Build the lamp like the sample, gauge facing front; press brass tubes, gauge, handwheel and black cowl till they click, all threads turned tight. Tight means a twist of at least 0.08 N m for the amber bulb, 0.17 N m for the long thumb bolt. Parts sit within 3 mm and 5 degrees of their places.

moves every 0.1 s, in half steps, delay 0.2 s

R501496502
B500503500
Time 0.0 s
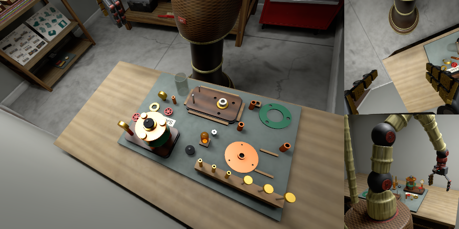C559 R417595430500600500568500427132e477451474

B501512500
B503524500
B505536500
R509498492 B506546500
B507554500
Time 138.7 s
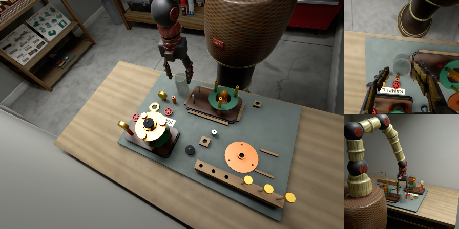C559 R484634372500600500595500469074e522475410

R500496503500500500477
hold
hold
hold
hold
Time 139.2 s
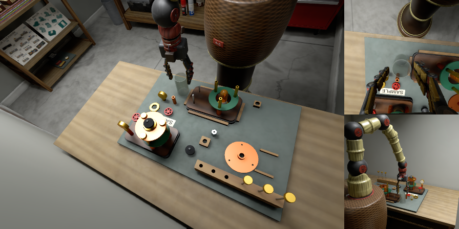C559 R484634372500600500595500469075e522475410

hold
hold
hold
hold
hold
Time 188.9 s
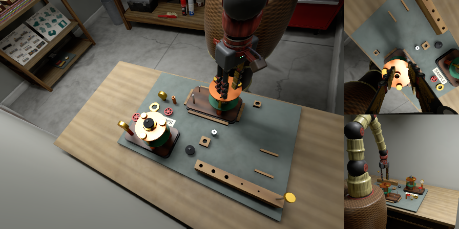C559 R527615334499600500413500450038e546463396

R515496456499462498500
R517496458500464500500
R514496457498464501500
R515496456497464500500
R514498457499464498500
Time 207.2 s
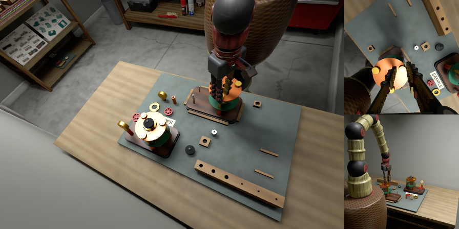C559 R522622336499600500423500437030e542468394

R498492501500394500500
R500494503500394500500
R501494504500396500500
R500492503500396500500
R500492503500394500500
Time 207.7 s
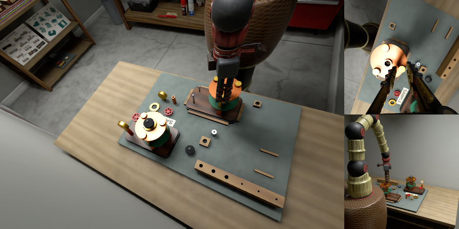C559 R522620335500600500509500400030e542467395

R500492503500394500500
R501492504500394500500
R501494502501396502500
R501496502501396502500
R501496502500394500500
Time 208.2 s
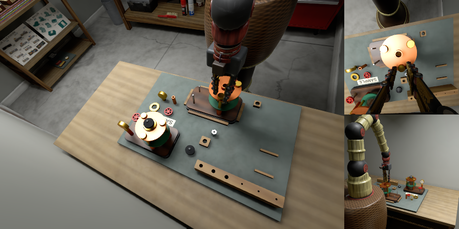C559 R522619335500600499588500452030e542466395

R500496503500394500500
R500496503500396500500
R500496503500396500500
R501496504500394500500
R501496504500394500500
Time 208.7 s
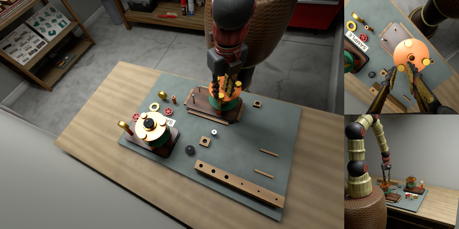C559 R522619335500600500589501545030e543466395

R500496503500394500500
R500498503500396500500
R501498504500396500500
R501496504500394500500
R501496504500394500500
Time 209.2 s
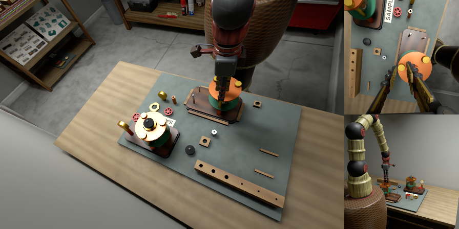C559 R522619335500600500513500599030e542466395

R501498504500398500500
R501506504500418500500
R500512503500444500500
R500510503500470500500
hold
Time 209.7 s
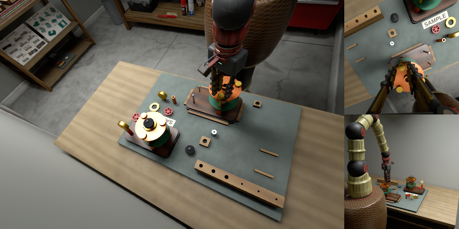C559 R522620336500600500429500571030e542466394

hold
hold
R500496503500502500485
hold
hold
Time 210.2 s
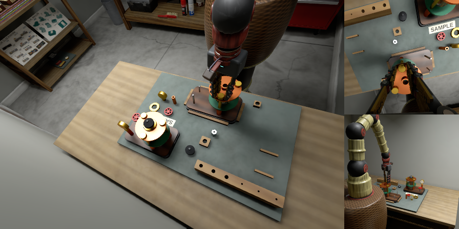C559 R522621336500600500421500561030e542467393

R500496503498508501500
R501496504498544501500
R501496504500584500500
R501498502499602498500
R501498502500606500500
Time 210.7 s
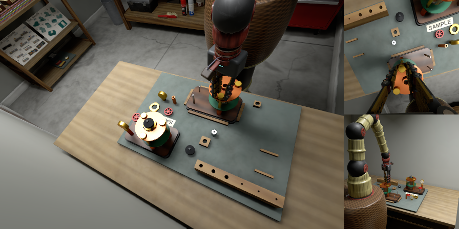C559 R522621335499600500430500571024e542467394

R500498503500608500500
R501498504499608498500
R501498504500608500500
R501498504500608500500
R499498506498608501500
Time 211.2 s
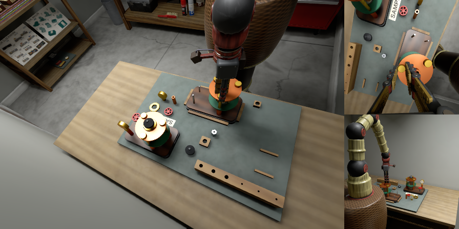C559 R522621335500600500520500598022e542467393

R499498506498608501500
R501498507498608501500
R501498507499608498500
R501498507499608498500
R502498509500610500500
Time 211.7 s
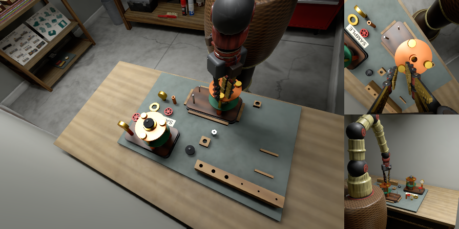C559 R522621335499600500593501537022e542467393

R504498507500608500500
R504498507500608500500
R504498507500608500500
R504498507500608500500
R504498507500608500500
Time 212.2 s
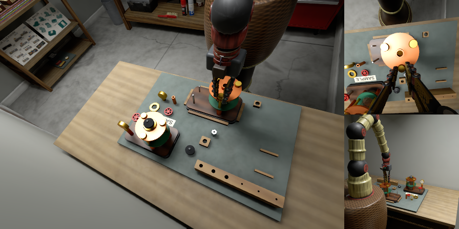C559 R521621335499600499581500441022e542466393

R505498506500608497500
R505498506500608497500
R505498506499608498500
R505498506499608498500
R507498505499608498500
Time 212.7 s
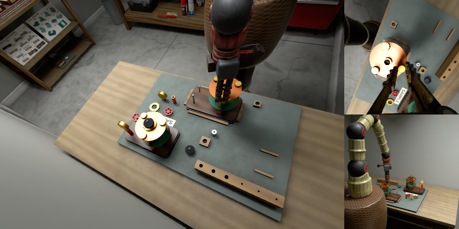C559 R521621335499600500504500400022e542467393

R507498505499608498500
R505498503499608498500
R505496503500608500500
R505496503500600500500
R505496503499564498500
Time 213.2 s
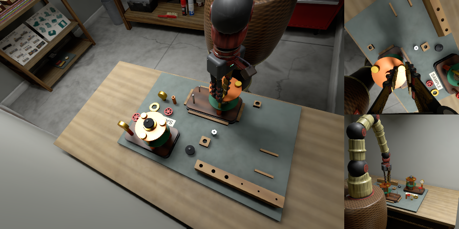C559 R521622336499600500413500451022e542466393

R504496502497524500500
Re500518510
hold
hold
R500496503500500500500
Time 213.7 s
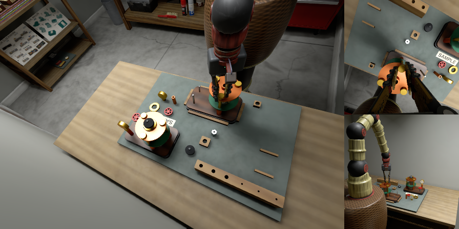C559 R522622336499600500400499498022e542467393

hold
hold
hold
R500496503500500500500
hold
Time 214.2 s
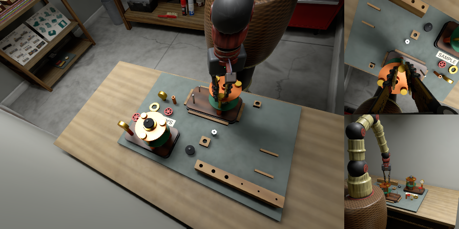C559 R522622336499600500400499498022e542467394

hold
hold
R500496503500500500510
R500496503500500500507
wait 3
R501496504500472500500
R503494503500428500500
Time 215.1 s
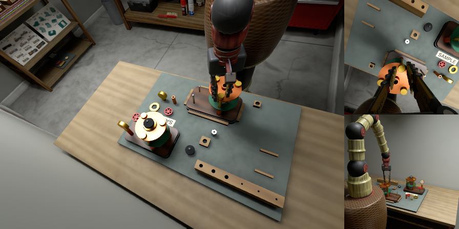C559 R521621336499600500400499498030e542467394

R503492503500402500500
R501492502500396500500
R500494503500396500500
R500494503500394500500
R500492503502394499500
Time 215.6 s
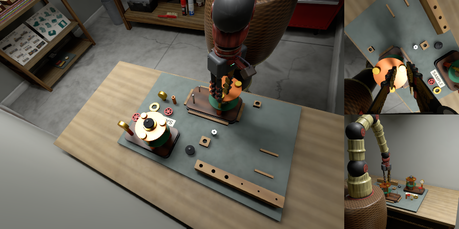C559 R522621336499600500420499440029e542466394

R500492503502396499500
R500492503500396500500
R500494503500394500500
R500492503500394500500
R501494504502394499500
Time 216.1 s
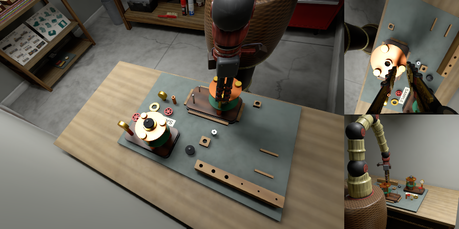C559 R522620335499600500505500400029e542466394

R500494503500396500500
R500496503500396500500
R500496503500394500500
R500498503500394500500
R501498502500396500500
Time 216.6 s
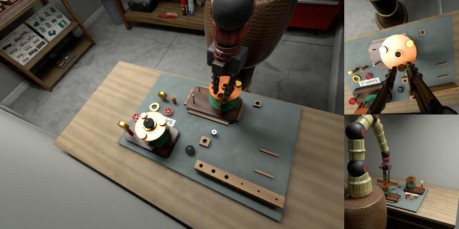C559 R522619335500600500585500448029e542465394

R501496502500396500500
R500496503500394500500
R501498504500394500500
R501498504500396500500
R501496504500396500500
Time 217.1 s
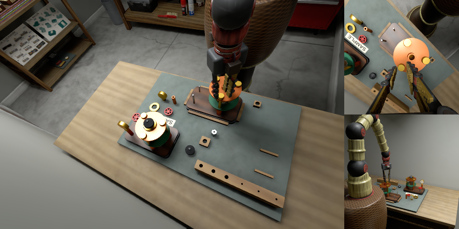C559 R522619335500600500591500542029e542465394

R501496504500394500500
R500496503500394500500
R501498502500394500500
R500498503500396500500
R501498504500396500500
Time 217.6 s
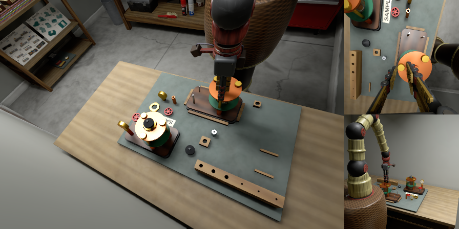C559 R522619335500600500516500599029e542465394

R501496504500396500500
R501502504500412500500
R500510503500438500500
R500512503500466500500
hold
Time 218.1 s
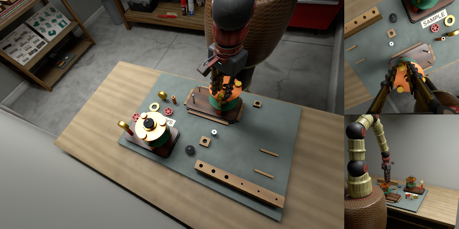C559 R522620336500600500431500572029e542465393

hold
R501496504498500501500
hold
R500496503500500500486
hold
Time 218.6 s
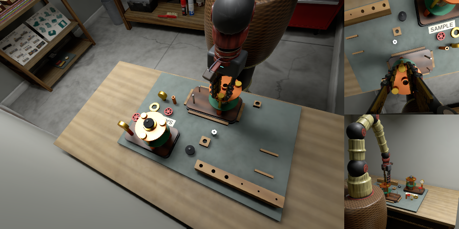C559 R522622335499600500421500561029e542466392

hold
hold
R501496504499502498500
R503496503499528498500
R503496503500570500500
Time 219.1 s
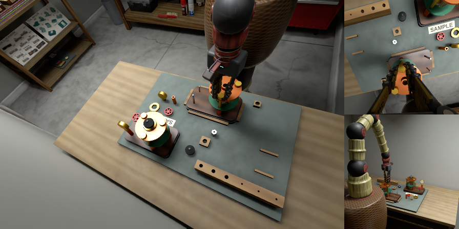C559 R522622335499600500421499561023e542466392

R503496503500598500492
R501496504498608501500
R501496504498608501500
R501496504500608500500
R501496504499608498500
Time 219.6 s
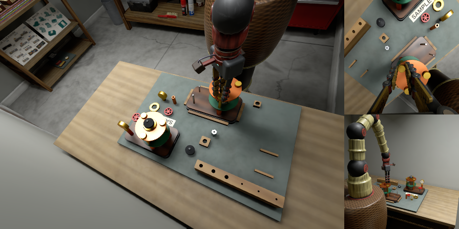C559 R522622335499600500472500596022e542466392

R501496504499608498500
R499496506499608498500
R499496506499610498500
R501496507498610501500
R501496507500608500500
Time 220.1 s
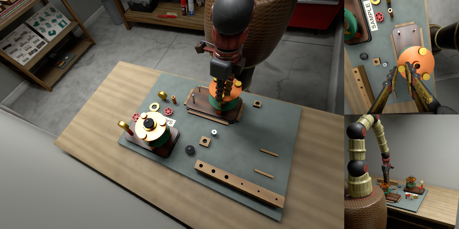C559 R522622335500600500566500576022e542466392

R501496507500608500500
R501496507500608500500
R502496509500608500500
R504496507500608500500
R504496507500610500500
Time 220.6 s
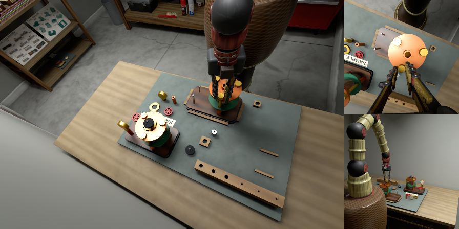C559 R521622335500600500599500485022e541466392

R504496507500610500500
R504496507500608500500
R504496507499608498500
R505496506499608498500
R505496506499608498500
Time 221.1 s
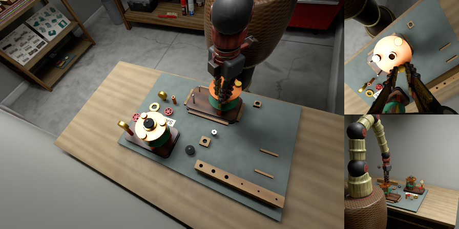C559 R521622335499600500541500409022e542466392

R505496506499608498500
R505496506499608498500
R504496505499608498500
R504496505499608498500
R505496503497610500500
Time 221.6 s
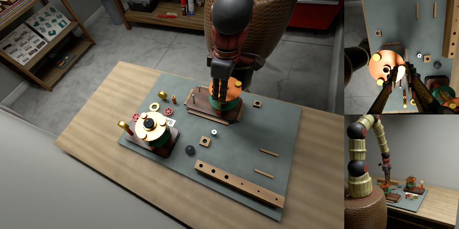C559 R521622335499600500446500416022e542466392

R505496503497608500500
R505496503497580500500
R503496503500538500500
R503496503500510500500
hold
